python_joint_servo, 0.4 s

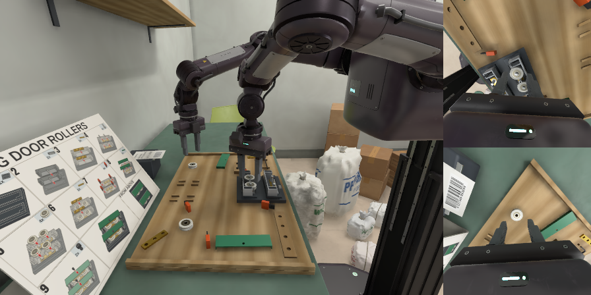R joints 101 12 -125 52 -70 28 -4, 637 -170 903, 0 0 -100, -70 -71 0, 45. L joints 105 16 -112 103 -69 10 57, 427 25 899, 0 0 -100, 87 -50 0, 40. Torso joints 708. Base. Camera 459 624 1221, 7 -93 -36, -100 -7 -4
right.servo_j([1.766, 0.212, -2.180, 0.899, -1.222, 0.496, -0.075])
right.gripper.move(0.045)
left.servo_j([1.837, 0.274, -1.957, 1.805, -1.213, 0.175, 0.992])
left.gripper.move(0.040)
torso.move(0.708)
base.move(0.000, 0.000, 0.000)

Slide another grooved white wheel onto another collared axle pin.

right.servo_j([1.767, 0.212, -2.180, 0.900, -1.223, 0.497, -0.075])
left.servo_j([1.876, 0.360, -2.045, 1.653, -1.190, 0.252, 0.752])
left.gripper.move(0.045)
